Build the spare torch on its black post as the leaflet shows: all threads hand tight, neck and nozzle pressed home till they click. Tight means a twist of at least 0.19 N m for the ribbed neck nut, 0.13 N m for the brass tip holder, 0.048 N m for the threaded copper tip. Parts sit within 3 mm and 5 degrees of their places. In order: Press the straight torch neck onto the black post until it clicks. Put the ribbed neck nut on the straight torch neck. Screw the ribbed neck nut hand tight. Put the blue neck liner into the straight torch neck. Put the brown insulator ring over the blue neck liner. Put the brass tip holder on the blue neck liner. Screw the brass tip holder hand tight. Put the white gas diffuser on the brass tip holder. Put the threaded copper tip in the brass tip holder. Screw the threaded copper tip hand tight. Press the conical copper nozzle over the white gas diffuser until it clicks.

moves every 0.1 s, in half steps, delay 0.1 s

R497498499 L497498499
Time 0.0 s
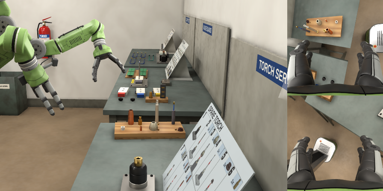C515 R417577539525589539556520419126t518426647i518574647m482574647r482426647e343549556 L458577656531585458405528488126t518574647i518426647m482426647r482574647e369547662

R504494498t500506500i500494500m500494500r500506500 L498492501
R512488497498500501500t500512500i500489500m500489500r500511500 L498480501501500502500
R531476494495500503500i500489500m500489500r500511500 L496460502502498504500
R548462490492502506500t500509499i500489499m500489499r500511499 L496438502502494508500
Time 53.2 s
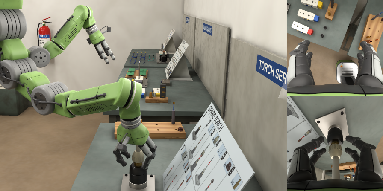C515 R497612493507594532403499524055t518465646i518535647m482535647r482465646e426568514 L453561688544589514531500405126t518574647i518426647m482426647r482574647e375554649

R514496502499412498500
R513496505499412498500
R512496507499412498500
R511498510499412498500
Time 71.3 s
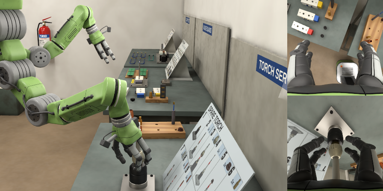C515 R495613494521594525425499566055t518465646i518535647m482535647r482465647e418579518 L453561688544589514531500405126t518574647i518426647m482426647r482574647e375554649

R513496494499410498500
R513496496497410499500
R515496499497412499500
R514496502500412500500
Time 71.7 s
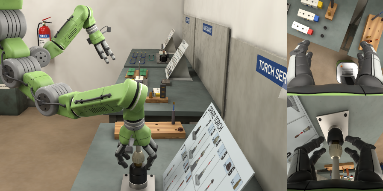C515 R497613493503595533400500509055t518465646i518535647m482535647r482465647e429568512 L453561688544589514531500405126t518574647i518426647m482426647r482574647e375554649

R515496504500412500500
R512498507499410498500
R511498510499410498500
R511496513499412498500
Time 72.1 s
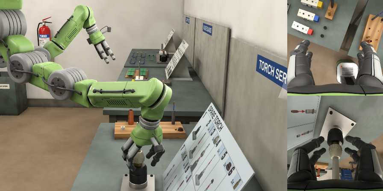C515 R500613493483594529414500448055t518465646i518535647m482535647r482465647e441554510 L453561688544589514531500405126t518574647i518426647m482426647r482574647e375554649

R509496514497412499500
R508498516499412498500
R506496517499414498500
R503496516499418498500
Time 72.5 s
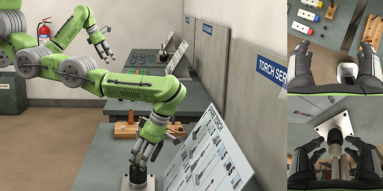C515 R502613495470594513461500408054t518465646i518535647m482535647r482465647e449545514 L453561688544589514531500405126t518574647i518426647m482426647r482574647e375554649

R498498514498436501500
R496498511500458500500
R498496505500480500500
hold
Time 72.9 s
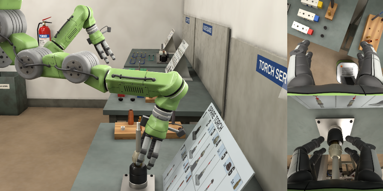C515 R503613498468595500501500400054t518465646i518535647m482535647r482465647e450543520 L453561688544589514531500405126t518574647i518426647m482426647r482574647e375554649

R497498499
hold
Rt500504500i500496500m500491500r500509500
Rm500490502r500510501
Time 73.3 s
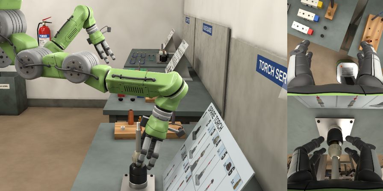C515 R503613497467594500501500400054t518465646i518535647m482535647r482465647e450542520 L453561688544589514531500405126t518574647i518426647m482426647r482574647e375554649

Rm500485498r500516498
Rm500485497r500516497
Rm500483496r500517495
Rm500482494r500518494
hold
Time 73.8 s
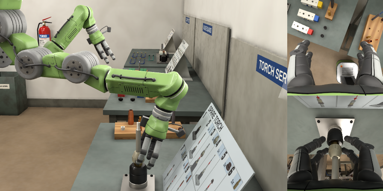C515 R503613497467594500501500400047t518469647i518531647m482524647r482475647e450543520 L453561688544589514531500405126t518574647i518426647m482426647r482574647e375554649

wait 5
R496494502
hold
hold
hold
R497496499500516500500
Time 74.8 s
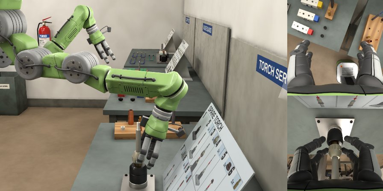C515 R502613497467595500501500400047t518469647i518531647m482524647r482475647e449543520 L453561688544589514531500405126t518574647i518426647m482426647r482574647e375554649

R496496495500538500500
R495496489500562500500
R491496486500578500500
R489496485500588500500
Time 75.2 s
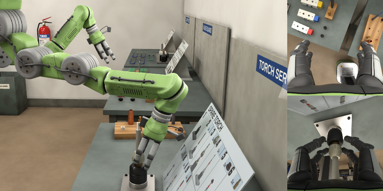C515 R502613496469594510471500404047t518469647i518531647m482524647r482475647e450543517 L453561688544589514531500405126t518574647i518426647m482426647r482574647e375554649

R488496488499590498500
R486496489500588500500
R483496493500588500500
R481496493500588500500
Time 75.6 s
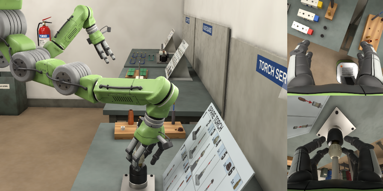C515 R501613494481595526420500440047t518469647i518531647m482525647r482475647e444550512 L453561688544589514531500405126t518574647i518426647m482426647r482574647e375554649

R480496496500588500500
R481496498502588499500
R480496501502590499500
R479496503500588500500
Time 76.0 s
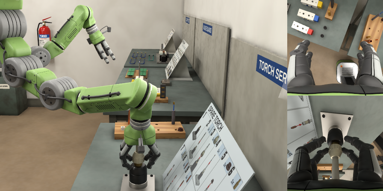C515 R498613493500595532400501498047t518469647i518531647m482525647r482475647e433562511 L453561688544589514531500405126t518574647i518426647m482426647r482574647e375554649

R481496507501588502500
R482496509503588501500
R483496510502590499500
R486496513500590500500
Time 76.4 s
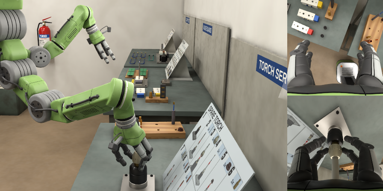C515 R495613494519595526418500557047t518469647i518531647m482525647r482475647e422575516 L453561688544589514531500405126t518574647i518426647m482426647r482574647e375554649

R487496515500588500500
R490496516502588499500
R493498517502590499500
R495498518502590499500
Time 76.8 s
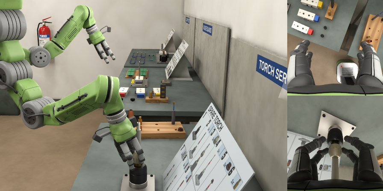C515 R493613496531594510468501595047t518469647i518531647m482524646r482476647e413583523 L453561688544589514531500405126t518574647i518426647m482426647r482574647e375554649

R497498517500588500500
R500498518500588500500
R501498517502590499500
R503498516502590499500
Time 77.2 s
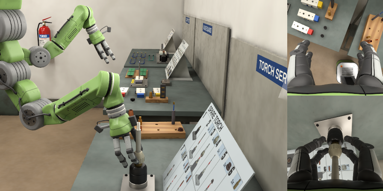C515 R493613499531594490529501596047t518469647i518531647m482523646r482476647e409587530 L453561688544589514531500405126t518574647i518426647m482426647r482574647e375554649

R507498514500588500500
R509498514500588500500
R511498513502590499500
R513498509502590499500
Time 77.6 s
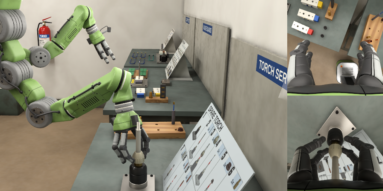C515 R495613501520594474580500560047t518469647i518531647m482524646r482476646e413586533 L453561689544589514531500405126t518574647i518426647m482426647r482574647e375554649

R514498507500588500500
R512498503500586500500
R512498501500582500500
R509498500500564500500
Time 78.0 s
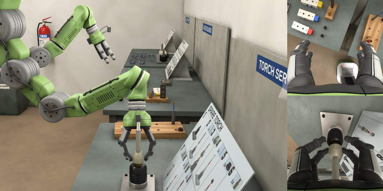C515 R498613502501595467600500502047t518469647i518531647m482524646r482476646e424581534 L453561689544589514531500405126t518574647i518426647m482426647r482574647e375554649

R504498500499542498500
R500496500499522498500
hold
hold
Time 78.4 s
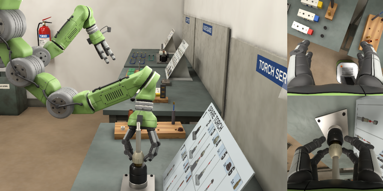C515 R499613502492594468597500475047t518469647i518531647m482524646r482476646e431577534 L453561688544589514531500405126t518574647i518426647m482426647r482574647e375554649

Rm500487496r500512496
R496496502502496499500m500496499r500504499
R494498501502480499500t500499500i500501500m500501500r500499500
R489498501500462500500t500498500i500502500m500501500r500499500
R485498501500440500500t500497500i500503500m500502500r500498500
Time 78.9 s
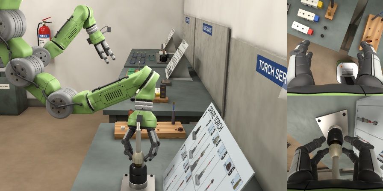C515 R499613502494595468598500480047t518468647i518531647m482525646r482476646e430577534 L453561688544589514531500405126t518574647i518426647m482426647r482574647e375554649

R483498501500422500500t500497500i500503500m500502500r500498500
R481498498500412500500t500496500i500504500m500505500r500494500
R481498493500410500500t500498500i500502500m500508500r500491500
R482498491500412500500t500499500m500507500
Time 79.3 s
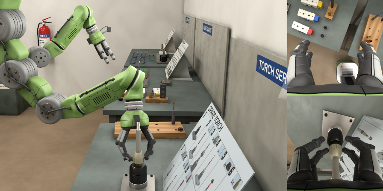C515 R496613502510595469595500530053t518465646i518534647m482528647r482473646e420583534 L453561688544589514531500405126t518574647i518426647m482426647r482574647e375554649

R484500490500412500500t500501500
R488500488499412498500
R489500485499412498500
R490498485500412500500
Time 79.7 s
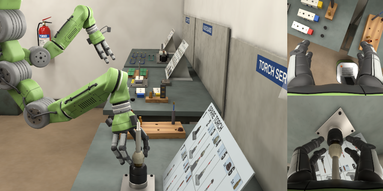C515 R494613500526595481559500580055t518465646i518535647m482535647r482465646e410587532 L453561688544589514531500405126t518574647i518426647m482426647r482574647e375554649

R494498483500412500500
R496498482500412500500
R498498481500410500500
R501498484500410500500
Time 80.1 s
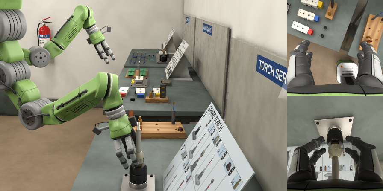C515 R493613498533595500501500600055t518465647i518535647m482535647r482465646e409586528 L453561688544589514531500405126t518574647i518426647m482426647r482574647e375554649

R504498485499412498500
R507498486499412498500e539474461
R509498487500412500500e547466460
R510498489498410501500e551460462
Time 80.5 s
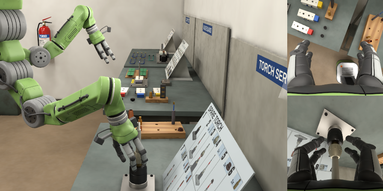C515 R494613495527594519442500582055t518465647i518535647m482535647r482465646e415581521 L453561688544589514531500405126t518574647i518426647m482426647r482574647e375555649

R511496490499410498500
R513498494499410498500
R513496496499412498500
R515496499497412499500
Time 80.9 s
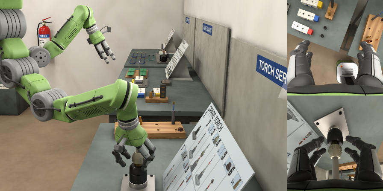C515 R496613493510594531405500532055t518465647i518535647m482535647r482465646e426572513 L453561688544589514531500405126t518574647i518426647m482426647r482574647e375554649

R514496502499410498500
R516496506499410498500
R514496507499412498500
R511498510497412499500
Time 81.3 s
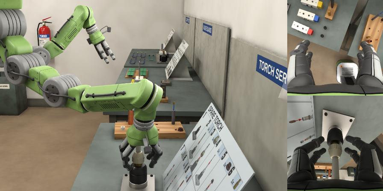C515 R499613493490594532405500469055t518465646i518535647m482535647r482465646e438559510 L453561688544589514531500405126t518574647i518426647m482426647r482574647e375554649

R510496511497412499500
R510496515500412500500
R508496516500412500500
R504498518499414498500
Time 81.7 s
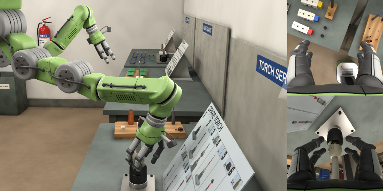C515 R501613495474594520441500419055t518465647i518535647m482535647r482465646e447547513 L453561688544589514531500405126t518574647i518426647m482426647r482574647e375554649

R501498515499418498500
R499498512499436498500
R498496510500458500500
R496498506498480501500
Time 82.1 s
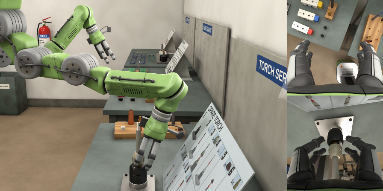C515 R502613497468595503493500400055t518465647i518535647m482535647r482465646e449544519 L453561688544589514531500405126t518574647i518426647m482426647r482574647e375554649

hold
R498498501500498500500
hold
hold
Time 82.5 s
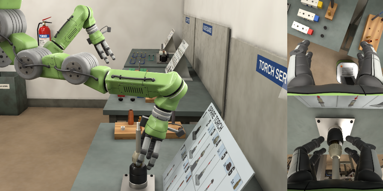C515 R502613498467595499502500400055t518465646i518535647m482535647r482465646e449544521 L453561688544589514531500405126t518574647i518426647m482426647r482574647e375554649

Rt500504500i500496500m500491500r500509500
Rm500490502r500509502
Rm500485498r500515498
Rm500485497r500515497
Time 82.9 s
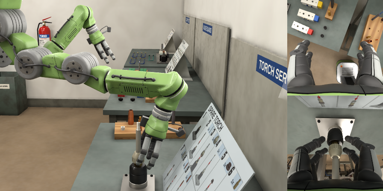C515 R502613498467595499502500400049t518468647i518533647m482528648r482472647e449543520 L453561688544589514531500405126t518574647i518426647m482426647r482574647e375554649

Rm500483495r500516496
Rm500482494r500517494
Rr500518494
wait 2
R496496497500518500500
R497496493500540500500
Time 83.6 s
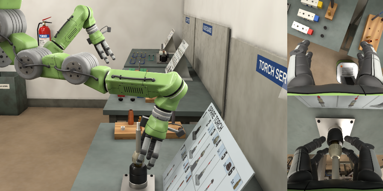C515 R502613498467595499502500400047t518469647i518532647m482525647r482475647e449544520 L453561688544589514531500405126t518574647i518426647m482426647r482574647e375554649

R495498489500564500500
R491498486499578498500
R489496485499586498500
R487496486500588500500
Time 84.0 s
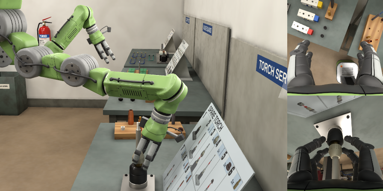C515 R502613496470595512463500407047t518469647i518532647m482525647r482475646e449545516 L453561688544589514531500405126t518574647i518426647m482426647r482574647e375554649

R486498489500590500500
R484498490500590500500
R481496493500588500500
R480498494500588500500
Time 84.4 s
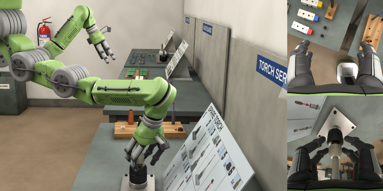C515 R500613493483595527415500447047t518469647i518532647m482525647r482475646e442554511 L453561688544589514531500405126t518574647i518426647m482426647r482574647e375554649

R479498499502588499500
R480498501502588499500
R479498503501588502500
R480498505501590502500
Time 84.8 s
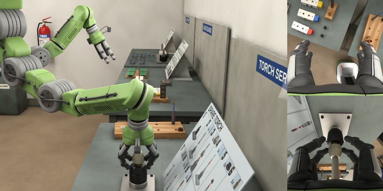C515 R497613493503595532400501506047t518469647i518532647m482525646r482475646e430566512 L453561688544589514531500405126t518574647i518426647m482426647r482574647e375554649

R481498507500590500500
R483498510500588500500
R484498512502588499500
R487498515502588499500
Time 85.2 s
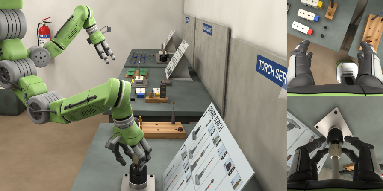C515 R495613494521595524423501564047t518469647i518532647m482525646r482475646e419578518 L453561688544589514531500405126t518574647i518426647m482426647r482574647e375554649

R488498517502590499500
R491498518501590502500
R493498519501590502500
R495498518500588500500
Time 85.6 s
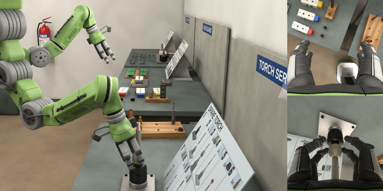C515 R493613496532595507476501597047t518469647i518532647m482525646r482475646e411585525 L453561688544589514531500405126t518574647i518426647m482426647r482574647e375554649

R500498518502588499500
R501498517502588499500
R503498516500590500500
R505498515500590500500
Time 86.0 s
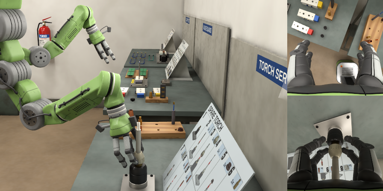C515 R493613499530595488537500593047t518469647i518532647m482525646r482475646e409587531 L453561688544589514531500405126t518574647i518426647m482426647r482574647e375554649

R509498514500590500500
R511498513502588499500
R511498510500588500500
R512498507500588500500
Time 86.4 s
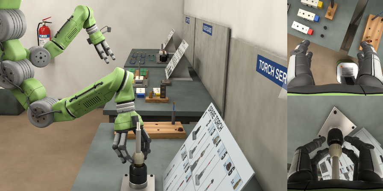C515 R495613501517595472585500553047t518469647i518532647m482525646r482476646e415585534 L453561688544589514531500405126t518574647i518426647m482426647r482574647e375554649

R513498505500588500500
R514498502499582498500
R511496499499564498500
R506496499502542499500
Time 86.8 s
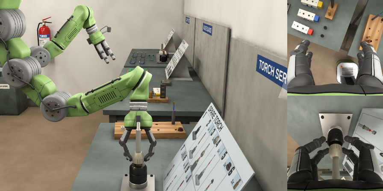C515 R498614502498594467600500495047t518469647i518532647m482524646r482477646e427580534 L453561689544589514531500405126t518574647i518426647m482426647r482574647e375554649

R502496499502522499500
hold
hold
Rm500487496r500512496
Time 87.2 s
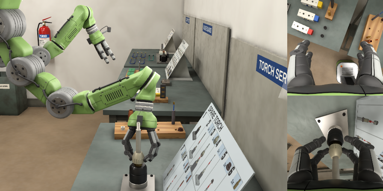C515 R499614502492595469597500475047t518469647i518532647m482524646r482477646e431577533 L453561688544589514531500405126t518574647i518426647m482426647r482574647e375554649

Rm500496499r500504499
R495498503500488500500t500499500i500501500m500501500r500499500
R492498502500474500500t500498500i500502500m500501500r500499500
R487498502500456500500t500497500i500503500m500502500r500498500
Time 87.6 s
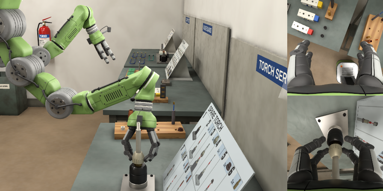C515 R498614502494595468598500481048t518468647i518532647m482525646r482476646e430577534 L453561688544589514531500405126t518574647i518426647m482426647r482574647e375554649

R487498502500448500500t500497500i500503500m500502500r500498500
R489498501500454500500t500496500i500504500m500506500r500494500
R491498500500470500500t500498500i500502500m500510500r500491500
R496498500500486500500i500501500m500508500
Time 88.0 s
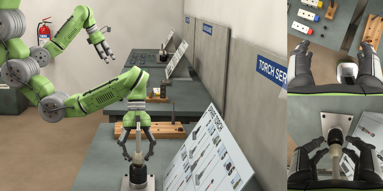C515 R497613502504595468599500513055t518464646i518535647m482529646r482472646e424581534 L453561688544589514531500405126t518574647i518426647m482426647r482574647e375554649

Rt500501500m500504500
Rr500497500
R498498501499500498500
hold
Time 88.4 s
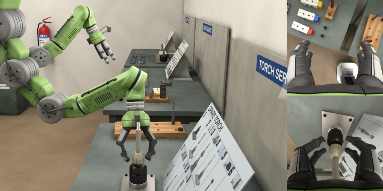C515 R497613502505595468599500516055t518465647i518536647m482535646r482466646e422582534 L453561688544589514531500405126t518574647i518426647m482426647r482574647e375554649

hold
R497498499500500500500t500509500i500490499m500491500r500509500
Rt500516502i500491502m500491502r500509502
Rt500516502i500491502m500486499r500515499
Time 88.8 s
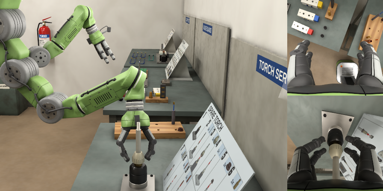C515 R497613502506594468599500517047t518469647i518532647m482532646r482468646e422582534 L453561688544589514531500405126t518574647i518426647m482426647r482574647e375554649

Rt500517500i500491502m500485498r500515498
Rt500514498i500488500m500483495r500516496
Ri500487499m500482495r500518495
Ri500487498r500517494
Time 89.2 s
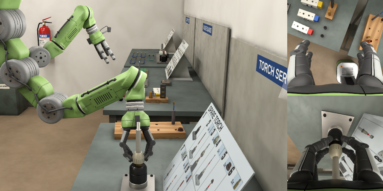C515 R497613502506595468599500517016t518489647i518521649m482526647r482476647e422582534 L453561688544589514531500405126t518574647i518426647m482426647r482574647e375554649

Ri500489498
hold
hold
Rt500504501i500495500m500499500r500501500
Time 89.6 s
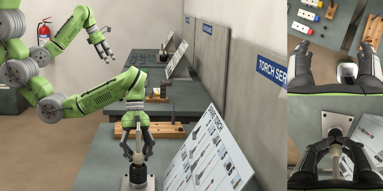C515 R497614502506595468599500516001t518492646i518509647m482526647r482476647e422582534 L453561688544589514531500405126t518574647i518426647m482426647r482574647e375554649

R498498501500502500500t500506498i500491496m500488497r500511497
R498498501500504500500t500515492i500478487m500474490r500525490
Rt500523485i500466476m500460481r500539481
R498498501500502500500t500525483i500464473m500457477r500542477
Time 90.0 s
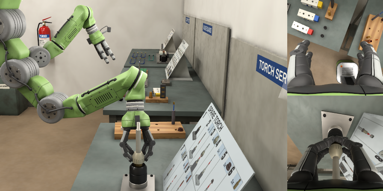C515 R497614502505595468599500515000t518495646i518505645m482525647r482477647e422582534 L453561688544589514531500405126t518574647i518426647m482426647r482574647e375554649

R498498501500504500500t500524484i500465475r500541478
R501496502500512500500
R503496501500520500500
R503496501500526500500
